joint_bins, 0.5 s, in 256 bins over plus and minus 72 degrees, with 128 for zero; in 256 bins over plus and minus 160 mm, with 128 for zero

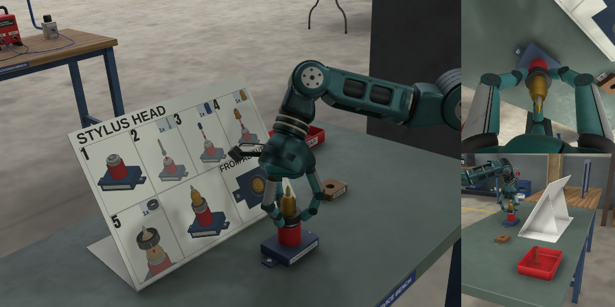R joints -40 43 64 31 -82 129, 474 402 943, -1 -1 -100, 6 -100 1, 39, tips 0 -28 152, 25 14 151, -23 14 152. Torso joints 724. Camera -39 997 1448, 67 -60 -43, -70 -71 -8

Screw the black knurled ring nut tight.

122 121 142 93 142 185 81 128 108 136 150 140 138 107 140 138 128
